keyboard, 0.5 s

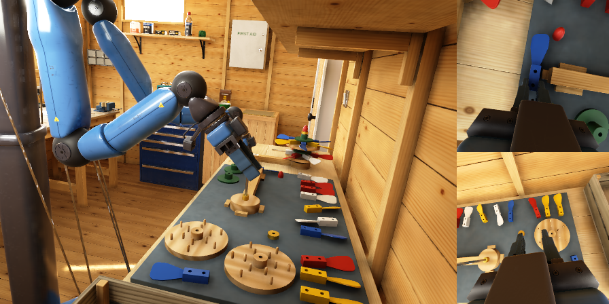R 71 217 629, 67 73 -11, -16 0 -99, 36. L 133 395 1206, 43 90 -10, -22 0 -98, 19. Base. Camera 432, 2 27 96, 100 -8 0

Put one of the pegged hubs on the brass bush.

L> d33 r42 s4 x19
